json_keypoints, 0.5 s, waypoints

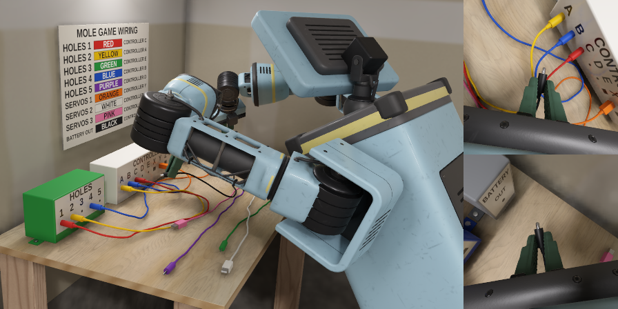R 715 -296 84, 30 -44 -84, -47 -84 27, 12. L 571 123 83, 28 23 -93, 85 -51 13, 12. Base. Camera -252 996 506, 56 -77 -30, -80 -60 6
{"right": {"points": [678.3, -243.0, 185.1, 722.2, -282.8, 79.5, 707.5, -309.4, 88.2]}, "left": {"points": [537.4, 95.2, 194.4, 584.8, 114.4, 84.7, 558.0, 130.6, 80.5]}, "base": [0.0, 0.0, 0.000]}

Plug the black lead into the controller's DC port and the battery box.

{"right": {"points": [695.2, -266.8, 174.8, 748.4, -300.6, 72.2, 749.6, -319.0, 80.9]}, "left": {"points": [612.5, -29.7, 185.1, 667.0, -40.1, 78.3, 657.7, -22.6, 73.8]}, "base": [-0.1, 0.2, 0.000]}
